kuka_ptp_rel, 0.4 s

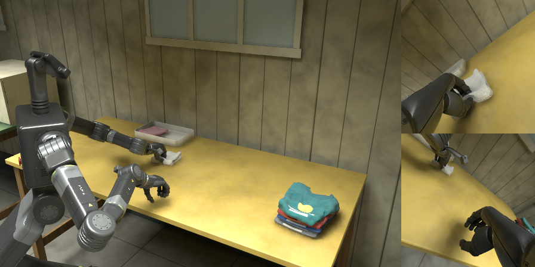R joints 19 63 -36 137 32 -58 38, 381 -193 48, 15 8 -98, 89 42 17, 30, tips 15 24 125, 21 69 126, 4 69 125, -12 70 121, -27 72 109. L joints 56 26 -75 100 -1 -106 97, 538 159 23, 28 22 -93, -74 -57 -36, 2, tips 16 -45 121, 21 -63 126, 4 -61 124, -13 -57 122, -27 -58 109. Torso joints 266. Base. Camera -31 -1491 905, 40 83 -39, 90 -44 -2

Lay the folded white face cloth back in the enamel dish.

R: GRIP(29.9)
L: PTP_REL {A1 0.37, A2 0.22, A3 0.42, A4 0.59, A5 0.32, A6 -0.46, A7 -0.53}
L: GRIP(0.0)
L: SET_thumb({thumb_x 0.1, thumb_y -1.3, thumb_z -0.8})
L: SET_index({index_x -0.3, index_y 1.6, index_z -0.5})
L: SET_ring({ring_x -0.1, ring_y 1.2, ring_z 0.4})
L: SET_little({little_x -0.2, little_y 0.9, little_z 0.0})
